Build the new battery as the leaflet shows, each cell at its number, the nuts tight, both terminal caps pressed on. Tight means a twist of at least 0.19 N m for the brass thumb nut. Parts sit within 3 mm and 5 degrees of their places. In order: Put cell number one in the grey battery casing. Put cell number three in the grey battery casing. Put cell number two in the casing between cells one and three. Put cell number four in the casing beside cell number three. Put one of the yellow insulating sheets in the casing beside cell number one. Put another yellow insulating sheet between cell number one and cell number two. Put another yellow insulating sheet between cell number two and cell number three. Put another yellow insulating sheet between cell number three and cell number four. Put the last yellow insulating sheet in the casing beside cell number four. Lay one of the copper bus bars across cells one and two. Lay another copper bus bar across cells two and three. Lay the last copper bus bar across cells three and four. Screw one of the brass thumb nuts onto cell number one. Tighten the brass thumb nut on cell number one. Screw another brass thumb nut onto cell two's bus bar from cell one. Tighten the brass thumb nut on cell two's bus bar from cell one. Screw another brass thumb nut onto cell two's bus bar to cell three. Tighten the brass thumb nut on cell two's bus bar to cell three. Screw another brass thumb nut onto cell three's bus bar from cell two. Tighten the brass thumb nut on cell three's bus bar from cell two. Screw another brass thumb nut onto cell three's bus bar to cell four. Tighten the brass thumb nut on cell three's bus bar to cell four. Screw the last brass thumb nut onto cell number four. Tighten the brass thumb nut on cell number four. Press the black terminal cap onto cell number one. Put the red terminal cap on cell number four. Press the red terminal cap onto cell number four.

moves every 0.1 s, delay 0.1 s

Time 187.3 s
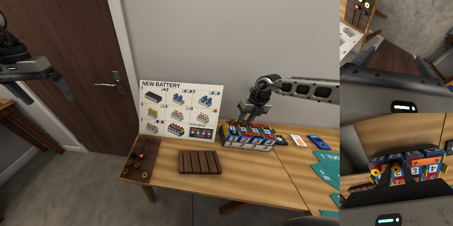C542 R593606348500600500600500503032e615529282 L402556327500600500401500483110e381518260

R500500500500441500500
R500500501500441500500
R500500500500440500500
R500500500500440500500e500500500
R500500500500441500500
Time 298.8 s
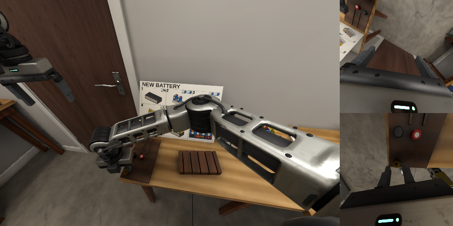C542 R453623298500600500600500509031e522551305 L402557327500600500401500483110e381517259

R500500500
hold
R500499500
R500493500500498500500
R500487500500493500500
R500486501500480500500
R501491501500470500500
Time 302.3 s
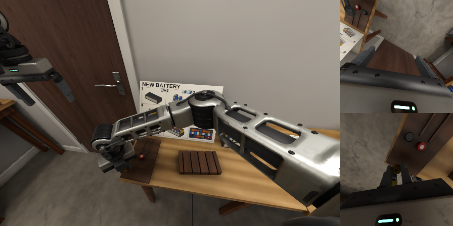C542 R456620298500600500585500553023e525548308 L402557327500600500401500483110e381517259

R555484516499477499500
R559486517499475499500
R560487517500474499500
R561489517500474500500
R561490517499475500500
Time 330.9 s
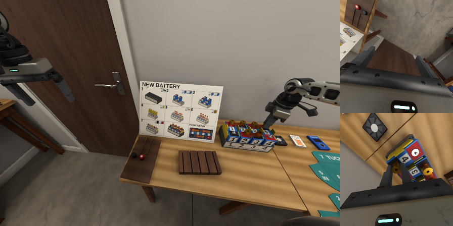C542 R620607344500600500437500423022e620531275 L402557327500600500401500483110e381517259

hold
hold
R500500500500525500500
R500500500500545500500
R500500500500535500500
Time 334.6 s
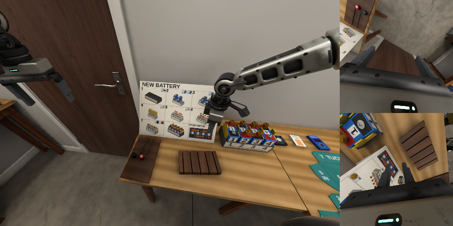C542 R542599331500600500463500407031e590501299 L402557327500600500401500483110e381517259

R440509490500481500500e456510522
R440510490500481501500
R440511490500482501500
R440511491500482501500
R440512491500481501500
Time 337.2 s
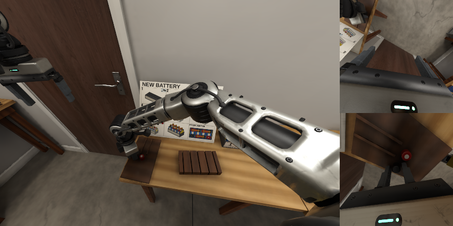C542 R457631317500600500552500414031e520543306 L402557327500600500401500483110e381517259

hold
R500500501500500500479
hold
R500500500
hold
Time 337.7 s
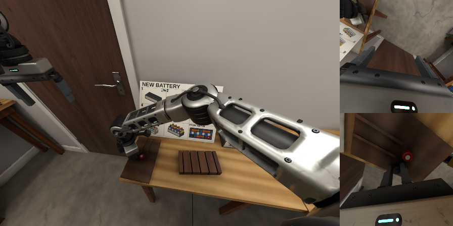C542 R457631317500600500552500414021e520544306 L402557327500600500401500483110e381517259

hold
hold
R500491500
R500482500
R502475500500499500500
R506473501500495500500
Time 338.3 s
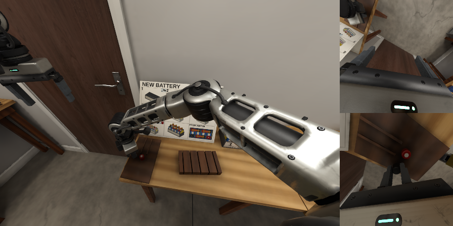C542 R457626317500600500552500414021e521541307 L402557327500600500401500483110e381517259

R519474503500486500500
R534477505499475500500
R548479507499464500500
R557481509500457500500
R562483510500454500500
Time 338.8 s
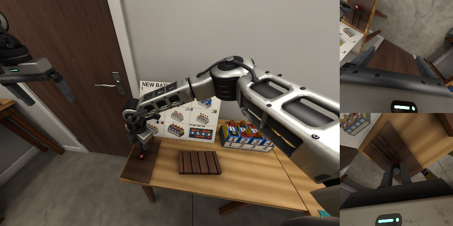C542 R473613320499600500583501444021e536530313 L402557327500600500401500483110e381517259

R564485510500453499500
R564486509500452499500
R564487509500452499500
R564489510499452499500
R564490510499452499500e556492481
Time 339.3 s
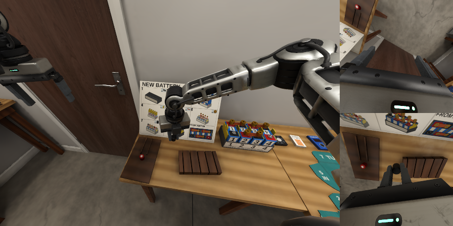C542 R507605324500600500596500528021e569522313 L402557327500600500401500483110e381517259

R564490510500451500500e554494476
R563491509500451500500e554497471
R563492509500452499500e548500469
R562493510500453499500e543501467
R562495510500453499500
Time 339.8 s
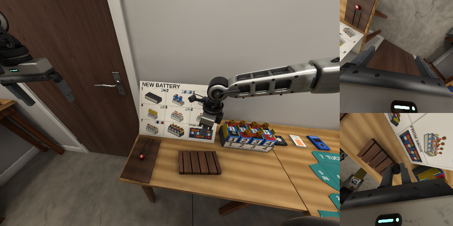C542 R541600329500600500539500592021e599520299 L402557327500600500401500483110e381517259

R561496509500453500500
R559498509500455500500
R555501508500457499500
R542505507500467499500
R528510504500478499500
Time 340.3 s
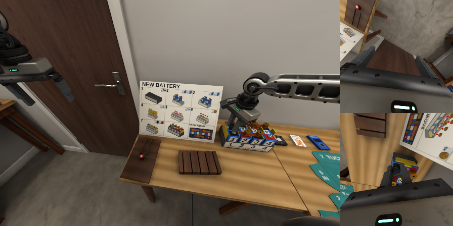C542 R572599334500600500461500592021e616524281 L402557327500600500401500483110e381517259

R514510502500488500500
R504508501
R500504501
hold
hold
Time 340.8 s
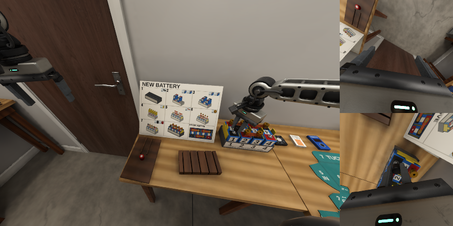C542 R578603335500600500448500585021e618526278 L402557327500600500401500483110e381517259

R499504499
R499508499
R500510500
R500510501
R500508500
R500505499
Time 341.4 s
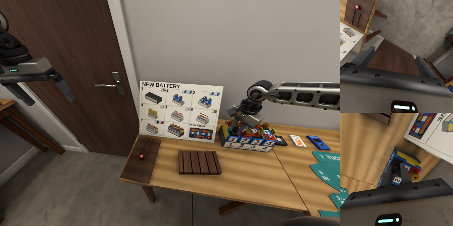C542 R577607335500600500448500585021e617527279 L402557327500600500401500483110e381517259

R500502500
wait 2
R500505500
R500508500
R500511500
R500514499
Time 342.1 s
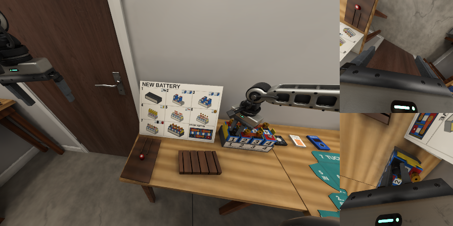C542 R578608335500600501448499585021e617528280 L402557327500600500401500483110e381517260

R500513499
hold
hold
hold
R500505500499500500500
R500502500
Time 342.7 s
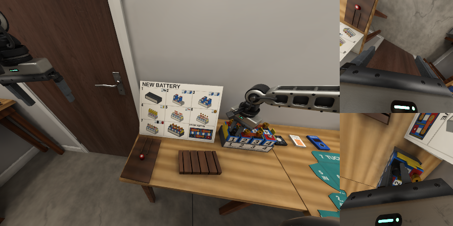C542 R578610335500600501448499585021e617528281 L402557327500600500401500483110e381517260

R500500500
R500498500
hold
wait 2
R500498500500500500510
hold
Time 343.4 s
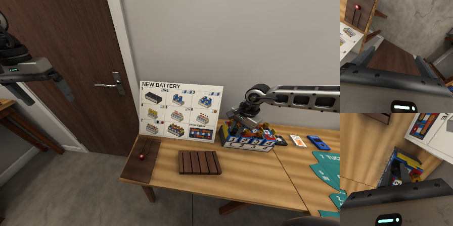C542 R577610334500600500448500585021e617528280 L402557327500600500401500483110e381517259

hold
hold
hold
hold
R500492500
R499483500
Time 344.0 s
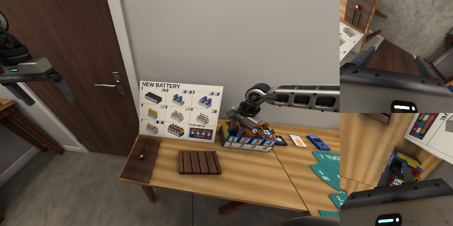C542 R577609335500600500448500585031e617528280 L402557327500600500401500483110e381517260

R495478499500499500500
R488478497500498500500
R471484494500495500500
R454491492500492500500e484490522
R442498490500491500500e477489530
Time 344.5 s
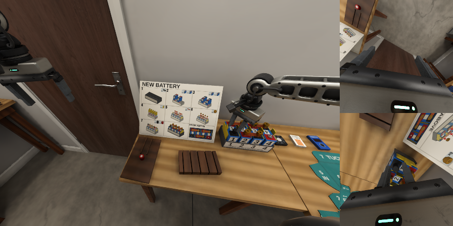C542 R571599333500600500445500583031e616526280 L402557327500600500401500483110e381517260

R438502489500490500500e471492534
R437506487499490500500e465494536
R437507488500490500500e460497536
R438508488500490500500e456500534
R438510488500490501500e452501531
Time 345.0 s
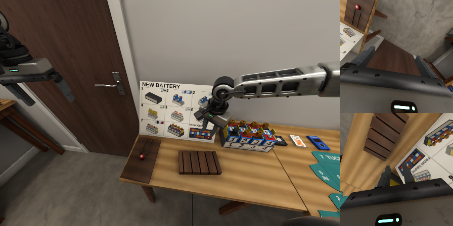C542 R539601328501600500430500572031e600522298 L402557327500600500401500483110e381517259

R438511489500490501500
R438511489500490501500
R439512488500490501500
R439513488500490500500
R439515489500490500500e440512509
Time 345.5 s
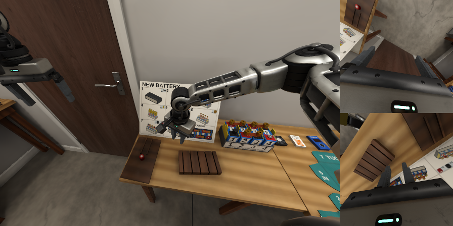C542 R505607321500600500418500558031e572525313 L402557327500600500401500483110e381517259

R439516489500490501500
R441518489500490501500
R445520489500491501500
R459521492501493500500
R474520496501495500500
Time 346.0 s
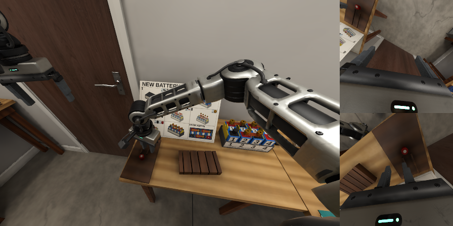C542 R473615316500600499409501542031e540534314 L402557327500600500401500483110e381517260

R488515499
R496508500
R500504501
hold
R501500500
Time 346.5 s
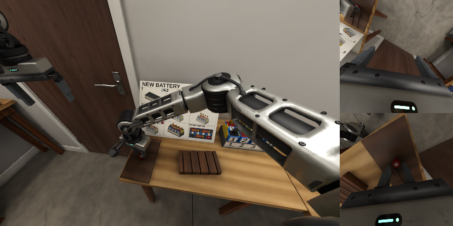C542 R466622314500600500408500538031e532539312 L402557327500600500401500483110e381517260

hold
R500500500
R500506500
R500512500
R501517500
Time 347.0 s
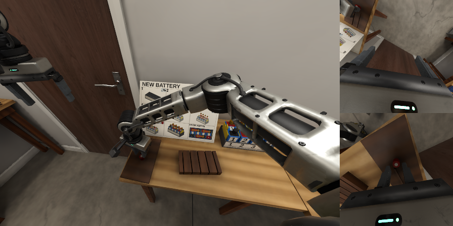C542 R466623314500600500408500538031e532539312 L402557327500600500401500483110e381517260

R501520499
R500515500
R500508500
R500503501
R500501500
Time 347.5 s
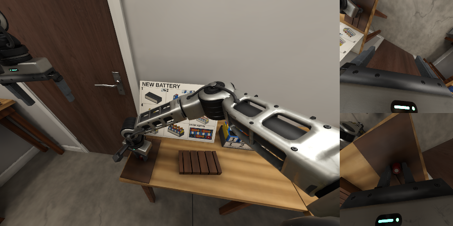C542 R467631314500600500408500538031e531544311 L402557327500600500401500483110e381517259

hold
R500500500500500500478
R500500500
hold
hold
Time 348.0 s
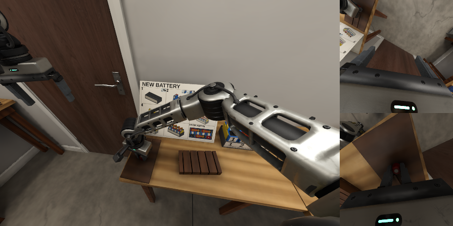C542 R466631314500600500408500538021e531544311 L402557327500600500401500483110e381517259

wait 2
R500491500
R500482500
R502475501
R506473501
R522474502
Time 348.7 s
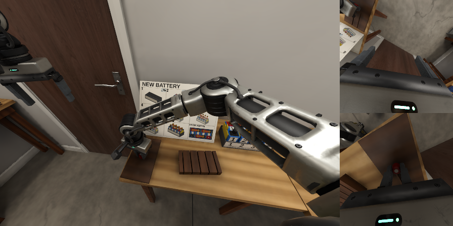C542 R467625314500600500408500538021e533540312 L402557327500600500401500483110e381517259

R539478504
R552481506499499500500e551477508 Le500499500
R559483506499499500500
R562485506
R563487506500499499500
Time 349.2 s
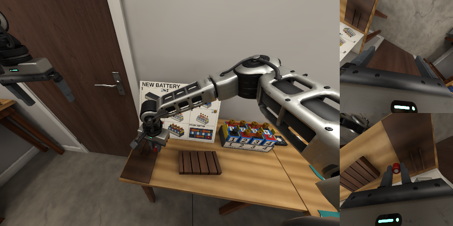C542 R488613316500600500407499537021e554529315 L402557327500600500401500483110e381517259

R564488506
R564489506
R563490507499499500500e557490476
R563491507
R563491507500499499500
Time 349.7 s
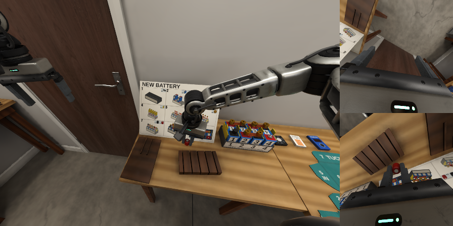C542 R522606320500600500407500536021e587523307 L402557327500600500401500483110e381517259

R564492506500499499500
R564492506
R564493507
R563493507500499499500
R563494507
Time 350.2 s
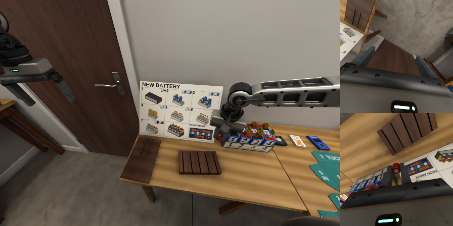C542 R556602323499600500406499535021e613524285 L402557327500600500401500483110e381517259

R564494507
R564495507500499500500
R564496507
R564498507500499499500
R562500507
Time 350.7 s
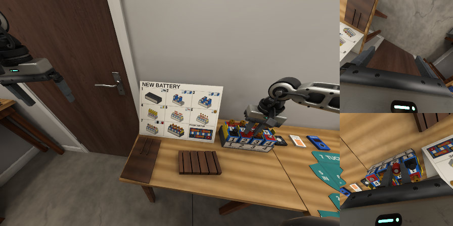C542 R590599326499600500406499533021e624530264 L402557327500600500401500483110e381517259

R558502506500499499500
R545506505
R530510503
R514510502
R503507501
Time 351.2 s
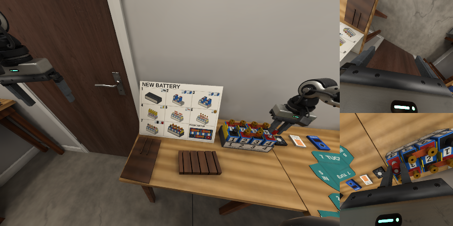C542 R617601328499600500405500532021e626532258 L402557327500600500401500483110e381517259

R499504501
hold
hold
hold
R500503500
R500507500
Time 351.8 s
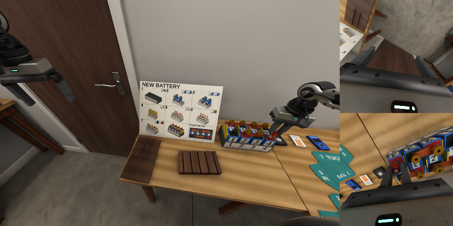C542 R618603329500600500405500532021e626532259 L402557327500600500401500483110e381517259

R500510500
R500510500
R500508500
R500505500
R500502500
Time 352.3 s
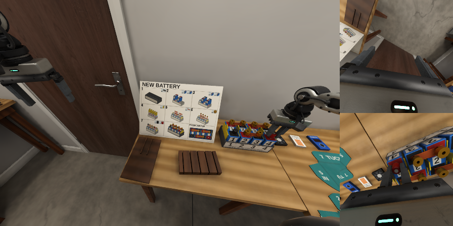C542 R618608329500600500405500532021e626532260 L402557327500600500401500483110e381517259

hold
hold
R500504500
R500507500
R500511500
R500514499
